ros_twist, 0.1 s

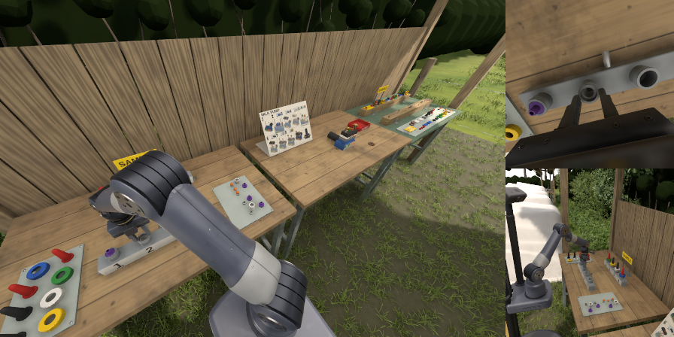R 510 299 948, 0 0 -100, 0 -100 0, 36. Base. Camera 11 109 1578, 62 -41 -67, -55 -84 0

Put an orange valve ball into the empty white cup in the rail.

twist: {linear: {x: 0.009, y: -0.062, z: 0.020}, angular: {x: 0.00, y: 0.00, z: 0.00}}
gripper: {position: 0.036}
cmd_vel: {linear: {x: 0.000, y: 0.000}, angular: {z: 0.00}}
